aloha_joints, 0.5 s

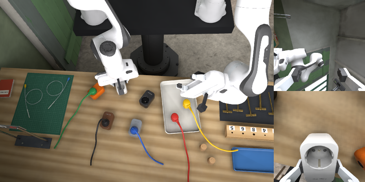R joints 8 23 14 129 -13 24 16, 573 -147 34, 8 3 -100, 28 -96 0, 50. L joints -5 38 5 103 107 111 -47, 683 156 274, 0 -86 50, 0 50 86, 76. Camera 1069 50 1083, -39 -10 -92, -4 100 -9
[-0.090, 0.660, 0.091, 1.804, 1.866, 1.943, -0.829, 0.95, 0.131, 0.407, 0.242, 2.252, -0.235, 0.424, 0.280, 0.62]

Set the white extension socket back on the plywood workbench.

[-0.091, 0.660, 0.091, 1.803, 1.866, 1.943, -0.829, 0.95, 0.137, 0.420, 0.234, 2.250, -0.243, 0.410, 0.287, 0.80]
